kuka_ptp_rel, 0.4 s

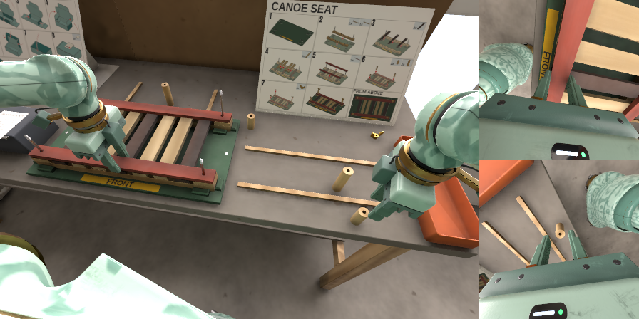R joints 81 34 -72 112 122 -127 30, 452 -124 904, 0 1 -100, -100 1 0, 35. L joints 61 97 -65 128 111 -90 -15, 335 424 879, 0 -1 -100, 97 26 0, 31. Torso joints 267. Base. Head 25 52. Camera 164 32 1294, 56 26 -79, 42 -91 0

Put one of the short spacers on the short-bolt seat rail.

R: PTP_REL {A1 -7.30, A2 -1.81, A3 0.97, A4 -2.07, A5 -8.57, A6 1.86, A7 -3.19}
L: PTP_REL {A1 0.49, A2 0.42, A3 0.95, A4 0.41, A5 1.60, A6 -1.43, A7 0.51}
L: GRIP(43.2)
